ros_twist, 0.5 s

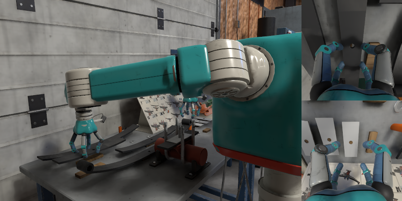R 594 -334 65, 0 0 -100, 58 82 0, 73, tips 0 -44 123, 43 0 123, 0 43 123, -43 0 123. L 572 327 48, 0 0 -100, -60 -80 0, 58, tips 0 37 123, 35 0 123, 0 -35 123, -37 0 123. Base. Camera -201 705 381, 72 -67 -17, -68 -73 -3

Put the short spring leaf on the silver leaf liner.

right_twist: {linear: {x: 0.000, y: 0.000, z: 0.000}, angular: {x: 0.00, y: 0.00, z: 0.00}}
right_gripper: {position: 0.074}
right_thumb: {thumb_x: 0.000, thumb_y: 0.000, thumb_z: 0.000}
right_index: {index_x: 0.000, index_y: 0.000, index_z: 0.000}
right_middle: {middle_x: 0.000, middle_y: 0.000, middle_z: 0.000}
right_ring: {ring_x: 0.000, ring_y: 0.000, ring_z: 0.000}
left_twist: {linear: {x: -0.119, y: -0.091, z: 0.094}, angular: {x: -0.02, y: 0.00, z: 0.00}}
left_gripper: {position: 0.043}
left_thumb: {thumb_x: 0.000, thumb_y: 0.000, thumb_z: 0.000}
left_index: {index_x: 0.001, index_y: 0.002, index_z: 0.000}
left_middle: {middle_x: -0.002, middle_y: -0.002, middle_z: 0.001}
left_ring: {ring_x: 0.000, ring_y: 0.000, ring_z: 0.000}
cmd_vel: {linear: {x: 0.000, y: 0.000}, angular: {z: 0.000}}
